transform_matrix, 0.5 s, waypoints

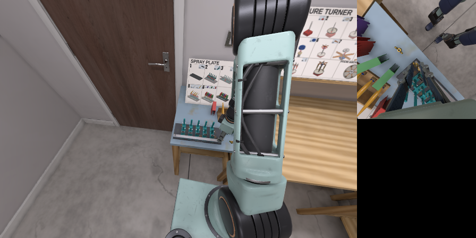R 391 -21 66, -1 1 -100, -91 42 1, 24. Base. Camera -8 149 741, 57 11 -81, 19 -98 0
matrix: -0.421 -0.907 -0.006 0.391 -0.907 0.421 0.007 -0.021 -0.004 0.009 -1.000 0.066; gripper: 0.024
base: 0.000 0.000 0.000

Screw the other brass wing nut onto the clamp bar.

matrix: -0.156 -0.988 -0.003 0.397 -0.988 0.156 0.007 -0.054 -0.006 0.004 -1.000 0.095; gripper: 0.030
